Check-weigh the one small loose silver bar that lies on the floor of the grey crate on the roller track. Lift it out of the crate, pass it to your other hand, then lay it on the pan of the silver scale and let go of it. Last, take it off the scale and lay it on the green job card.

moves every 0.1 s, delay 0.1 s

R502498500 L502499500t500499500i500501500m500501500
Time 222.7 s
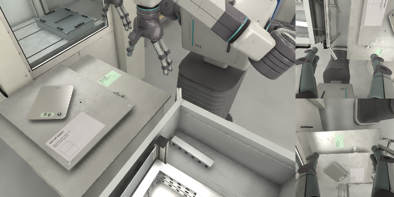C548 R466623479500600500581500441126t500425646i512574647m488574647e510560562 L502606381500600500419500558126t500575645i512426647m488426647e588587363

L504499497500503500500t500494500i500506500m500506500e503499499
L507499492501507500500t500488500i500512500m500512500e509493497
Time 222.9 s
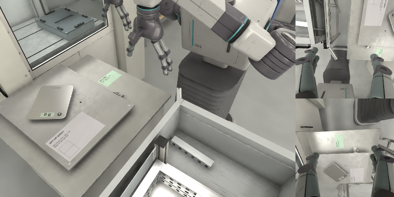C548 R466623479501600500581500441126t500425646i512574647m488574647e510559562 L502606381500600500420500560126t500573646i512428647m488428647e589587362

L510499485502511501500t500488500i500512500m500512500e513490495
L513500479502515501500t500490500i500511500m500511500e516494492
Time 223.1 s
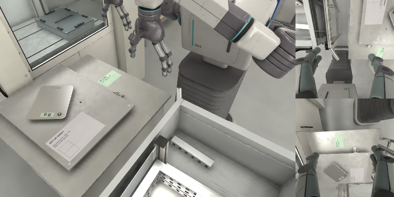C548 R466623479501600500581499441126t500425646i512574647m488574647e510560562 L504606378500600502425499566111t500564646i512437647m488437647e592585361

R501498500 L515499477502518501500t500493500i500511500m500511500e518492492
L515502476503519500500t500495500i500511500m500511500e518491495
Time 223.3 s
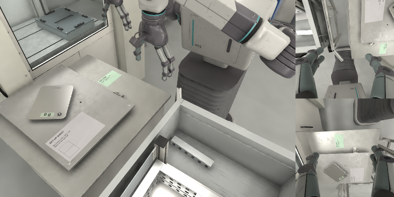C548 R466623479501600500581500441126t500425646i512574647m488574647e510560562 L507607373500600503434498575100t500560646i512443647m488443647e596583359

L515500475503519500500t500495500i500511500m500511500e518487497
L515500476502518500500t500494500i500511500m500511500e517489498
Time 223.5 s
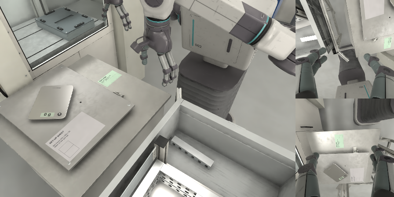C548 R465623479501600500581500441126t500425646i512574647m488574647e510559562 L510607367501600505446496584090t500557646i512450647m488450647e601580358

L515501476502518501500t500493500i500511500m500511500e515490498
L515500475503519501500t500492500i500511500m500511500e512492498
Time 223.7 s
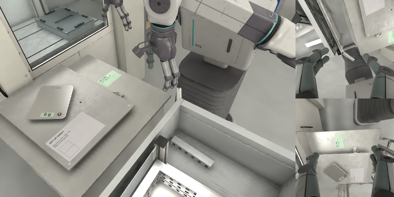C548 R465623479501600500581499441126t500425646i512574647m488574647e510560562 L512608362501600507457494590080t500553646i512456647m488456647e604578357

L515500476503519500500t500491500i500512500m500512500e509495499
R502499501 L515500476502518500500t500491500i500506500m500506500e508497499
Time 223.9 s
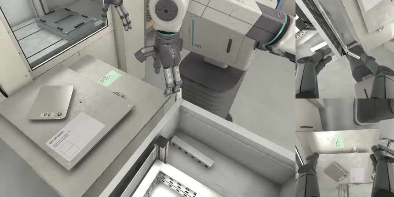C548 R465623479501600500581500441126t500425646i512574647m488574647e510559562 L515608357502600509471492595069t500548646i512463647m488463647e607576357

L515500476502518501500t500491500i500505500m500505500e506502496
L515500475502519501500t500491500i500504500m500504500e505503496
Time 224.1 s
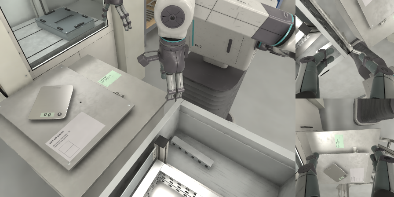C548 R465623479501600500581499441126t500425646i512574647m488574647e510560562 L518608351503599510484490598060t500542646i512466647m488466647e609576356

L515501476502519500500t500490500e503500499
L515501476502519500500t500494499i500507499m500507499e502501499
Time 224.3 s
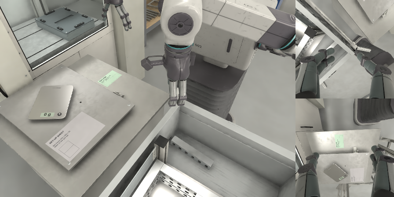C548 R466623479501600500581500441126t500425646i512574647m488574647e510560562 L521609346504599511498489599052t500537646i512468647m488468647e610576356

L515500476503518501500t500498500i500501500m500501500e500501498
L515501476503518501500t500495499i500503499m500503499e501499500
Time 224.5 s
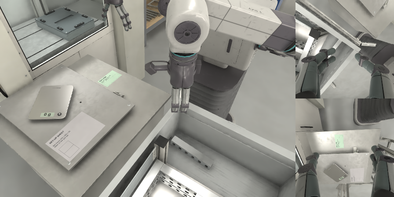C548 R466623479501600500581499441126t500425646i512574647m488574647e510560562 L524609341505599513512486598046t500534646i512471647m488471647e612577355

L515500476502519500500t500498500i500498500m500498500e497501500
L515500476502519500500e497499502
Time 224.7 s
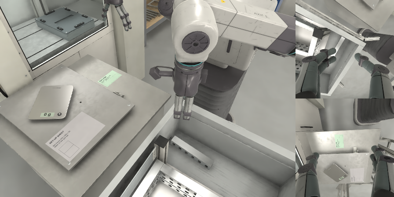C548 R466623479501600500581500441126t500425646i512574647m488574647e510560563 L527609335507599514525485595044t500532645i512471646m488471646e612576355

L514503477502519500500e497500502
L515504477502518501500e498503499
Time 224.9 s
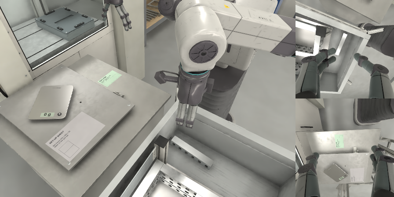C548 R466623479501600500581500441126t500425646i512574647m488574647e510560563 L529610330509599515539483591045t500532645i512470646m488470646e612576355

L516513478502519501500e500504497
L518521479502519500500e504507495
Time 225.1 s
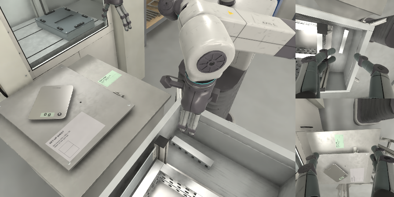C548 R465623479501600500581499441126t500425646i512574647m488574647e510560562 L532613325510598515551482584046t500532646i512469646m488469646e613576355

L516532487502515500500e508514490
L513544496501508500500e515518488
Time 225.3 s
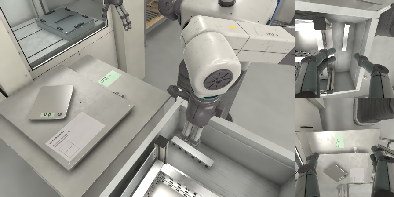C548 R466623479501600500581500441126t500425646i512574647m488574647e510560563 L536619322512598515561480577046t500532646i512469646m488469646e615579353

L511550503500504500500e516518487
L509547506
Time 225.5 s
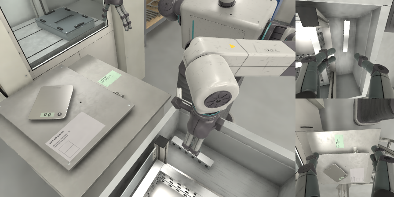C548 R465623479501600500581499441126t500425646i512574647m488574647e510560562 L538631322513598515563480575046t500532646i512469646m488469646e620583350

L507539508500500501500
L506536507
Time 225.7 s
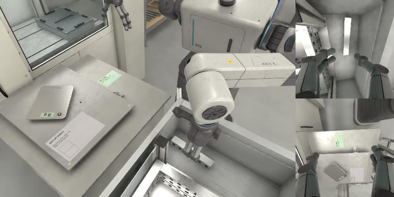C548 R466623479501600500581499441126t500425646i512574647m488574647e510559563 L539640323513598515564480575046t500532646i512469646m488469646e623586348

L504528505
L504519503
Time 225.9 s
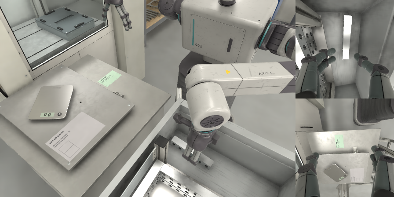C548 R466623479501600500581499441126t500425646i512574647m488574647e510559563 L540647324513598515563480575046t500532646i512469646m488469646e624589347

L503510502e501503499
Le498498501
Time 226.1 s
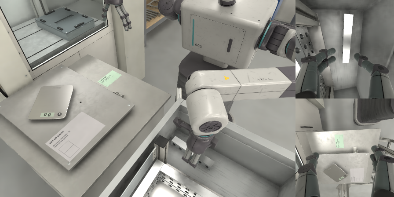C548 R466623479501600500581500441126t500425646i512574647m488574647e510560563 L540649325513598515563480575046t500532646i512469646m488469646e625589346

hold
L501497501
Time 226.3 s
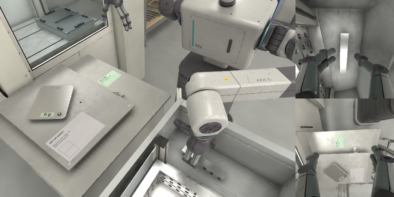C548 R466623479501600500581500441126t500425646i512574647m488574647e510560563 L540649325512598515563480575046t500532646i512469646m488469646e625589346

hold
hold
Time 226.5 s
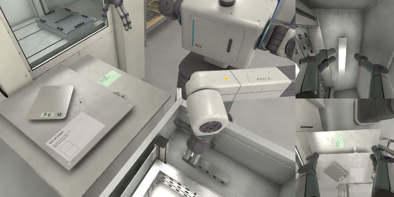C548 R466623479501600500581500441126t500425646i512574647m488574647e510560563 L540649325513598515563480575046t500532646i512469646m488469646e625589346

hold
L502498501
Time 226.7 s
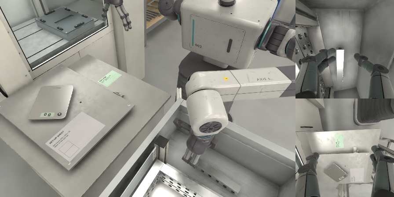C548 R466623479501600500581500441126t500425646i512574647m488574647e510560563 L540649325513598515563480575046t500532646i512469646m488469646e625589346

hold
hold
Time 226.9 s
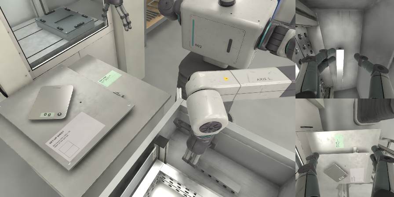C548 R466623479501600500581500441126t500425646i512574647m488574647e510560563 L540649325513598515563480575046t500532646i512469646m488469646e625589346

hold
L506498496498500502500
L511499490496500503500
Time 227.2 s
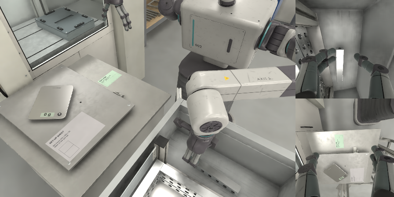C548 R466623479501600500581500441126t500425646i512574647m488574647e510560563 L541649325512598515563481575046t500532646i512469646m488469646e627589346

L517500484494499505500
L519502482493499506500
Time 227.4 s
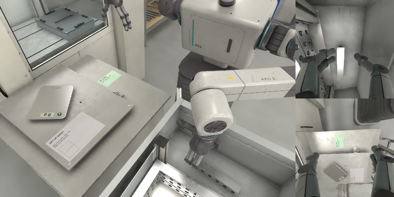C548 R465623479501600500581499441126t500425646i512574647m488574647e510560563 L543649322510599511564485576046t500532646i512469646m488469646e631589346

L516509485494500505500
L511516491495500503500
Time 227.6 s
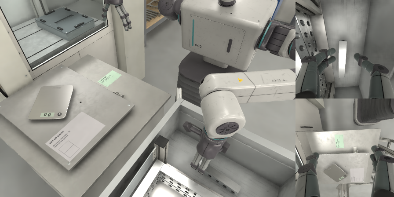C548 R466623479501600500581500441126t500425646i512574647m488574647e510560563 L547650318505600506564492577046t500532646i512469646m488469646e637590345

L506519497
L503517500499500501500t500497500i500503500m500503500
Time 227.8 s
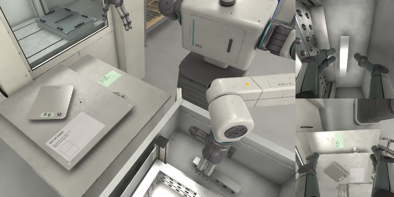C548 R466623479501600500581500441126t500425646i512574647m488574647e510560562 L548655316503600503564495577046t500532646i512469646m488469646e639592345

L501512501t500495500i500505500m500505500
L501507501t500495500e498500500
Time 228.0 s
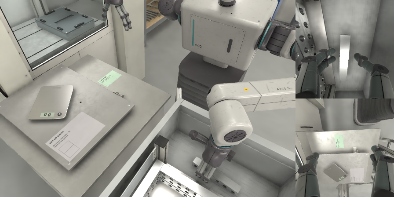C548 R466623479501600500581500441126t500425646i512574647m488574647e510560562 L549658316503600503564496577043t500531646i512470646m488470646e639593344

L501504501t500499500i500501500m500501500
Lt500493498i500505499m500505499
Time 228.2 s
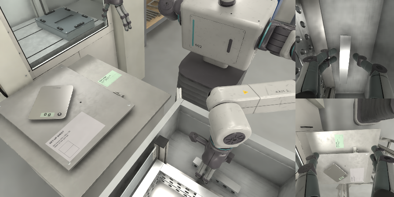C548 R466623479501600500581500441126t500425646i512574647m488574647e510560562 L549660316503600503564496577037t500527646i512474646m488473646e639593344

Lt500498500i500502500m500502500
Lt500496500i500504500m500504500
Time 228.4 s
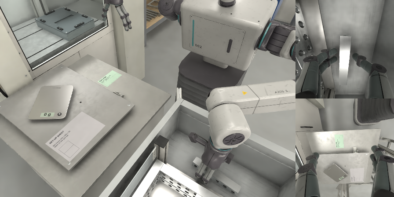C548 R466623479501600500581500441126t500425646i512574647m488574647e510560562 L549660316503600503564496577033t500525645i512475646m488475646e639593344

Lt500497501i500504501m500504501
Lt500496500
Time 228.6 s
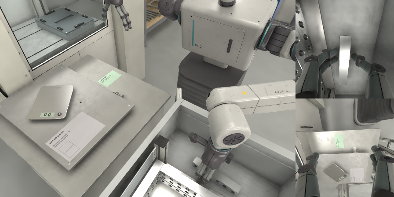C548 R466623479501600500581500441126t500425646i512574647m488574647e510560562 L549660316503600503564496577031t500524645i512476646m488476646e639593344

Lt500496500i500505500m500505500
Lt500495500i500506500m500506500
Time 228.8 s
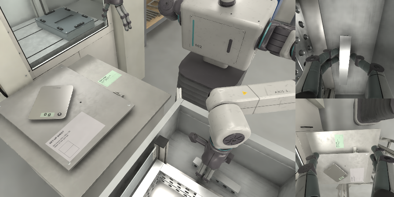C548 R466623479501600500581500441126t500425646i512574647m488574647e510560562 L549660316503600503564496577026t500521645i512479647m488479647e639593344

Li500506500m500506500
Lt500495498i500504498m500504498
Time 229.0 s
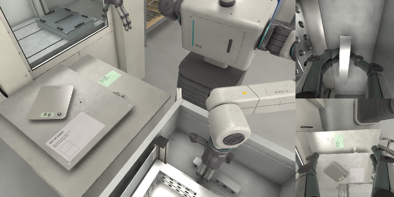C548 R466623479501600500581500441126t500425646i512574647m488574647e510560562 L549660316503600503564496577022t500520646i512481647m488481647e639593344

Lt500485494i500511495m500511495
Lt500476488i500518492m500518492
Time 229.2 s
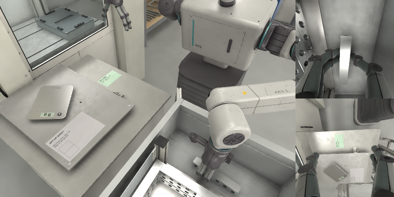C548 R466623479501600500581500441126t500425646i512574647m488574647e510560562 L549660316503600503564496577021t500519645i512482646m488482646e639593344

Lt500475487i500519492m500519492
Lt500475488i500519493m500519493
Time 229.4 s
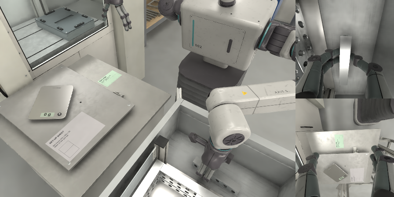C548 R466623479501600500581500441126t500425646i512574647m488574647e510560562 L549660316503600503564496577018t500517644i512483646m488482646e639593344

hold
Lt500477489i500519492m500520492
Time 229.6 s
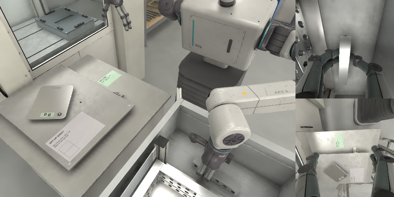C548 R466623479501600500581500441126t500425646i512574647m488574647e510560563 L549660316503600503564496577018t500517644i512483646m488482646e639593344

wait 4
L501497501
hold
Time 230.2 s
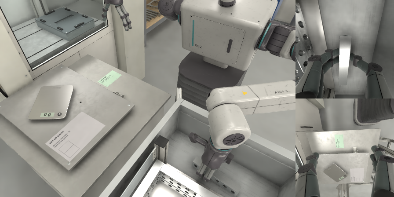C548 R466623479501600500581500441126t500425646i512574647m488574647e510560563 L549660316503600503564496577018t500517644i512483646m488482646e639593344

hold
hold
R501497499t500505500i500495500m500495500e492502499 L501491500
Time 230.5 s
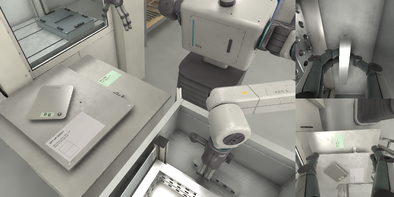C548 R466623479501600500581500441126t500425646i512574647m488574647e510560562 L549660316503600503564496577018t500517644i512483646m488482646e639593344

R502496497499501499500t500511500i500489500m500489500e488505500 L500482500
R502495496498501498500t500511500i500489500m500489500e486506500 L499470500
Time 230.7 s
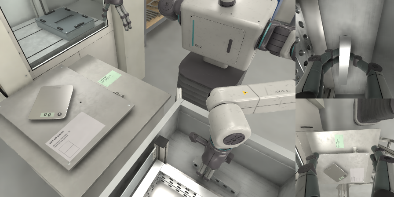C548 R466623478501600500581499441126t500428646i512571647m488571647e508561563 L549658316503600503564496577018t500517644i512483646m488482646e639592345

R502494495498501498500t500510499i500489499m500489499e485506499 L500459500
R502493494498501498500t500507500i500489500m500489500e484506498 L500450499
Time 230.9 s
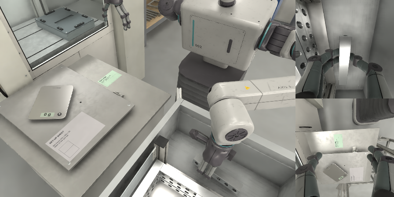C548 R466622477502600498580497440109t500436646i512563647m488563647e506563563 L548651316502600503564496577018t500517644i512483646m488482646e639589346

R503492492498502498500t500506500i500489500m500489500e484506498 L500447499
R503491491497502497500t500506500i500488500m500488500e483506497 L499446499
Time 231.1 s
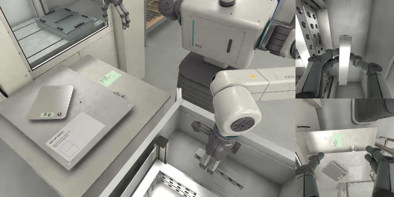C548 R466621475504600497580495440098t500440646i512556647m488556647e503564564 L548641316502600503564496577018t500517644i512483646m488482646e638585347

R503491490497502497500t500506500i500489500m500489500e482507497 L499445499
R504491489497502497500t500507500i500489500m500489500e479510496 L497447503501499500500
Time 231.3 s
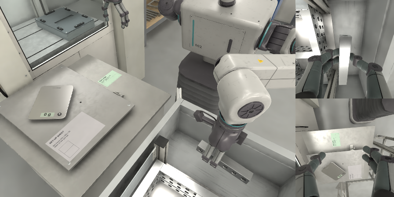C548 R467619473506600495578492439088t500444646i512549647m488549647e500566563 L548629315502600503564496577018t500517644i512483646m488482646e636581349

R504490488496503496500t500508500i500488500m500488500e477513496 L493448508503497500500
R503489488496503496500t500509500i500488500m500488500e481508495 L485459520506493499500
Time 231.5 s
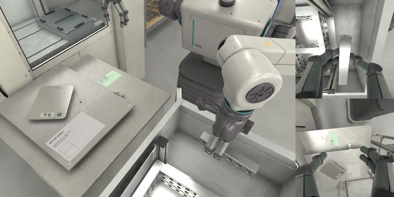C548 R467617470508599492577489437078t500448646i512543647m488543647e496569563 L547618316502600505563495577018t500517644i512483646m488482646e632577351

R503489489496502496500t500509500i500495500m500495500 L477473531509489499500
R504489489496502496500t500509500i500495500m500495500 L473487538511487500500
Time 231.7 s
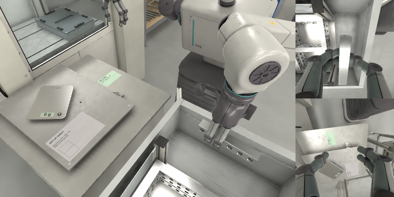C548 R468615467511599489575484436065t500453646i512536647m488536647e493569562 L542610321502599510558490581018t500517644i512483646m488482646e627574352

R504490488496503496500t500509500 L473496540511487500500
R504489487496503497500i500499500m500499500 L472499542512486500500e480499505
